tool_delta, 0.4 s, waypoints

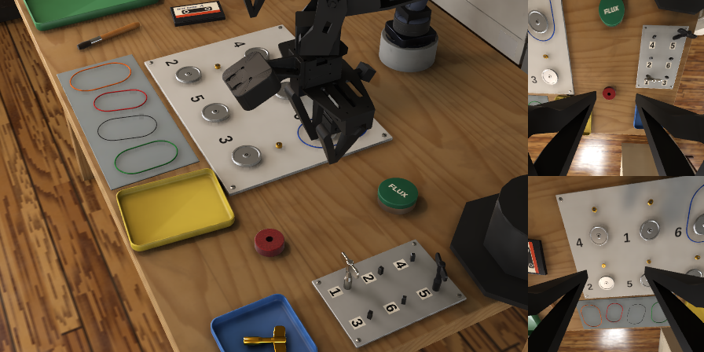R -42 563 1015, -3 100 3, 40 3 -92, 66. L 60 540 631, -1 100 2, 41 2 -91, 45. Camera 708, -1 68 73, 100 2 0

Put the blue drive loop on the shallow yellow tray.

R500451499499499501500 L545425528500500504489
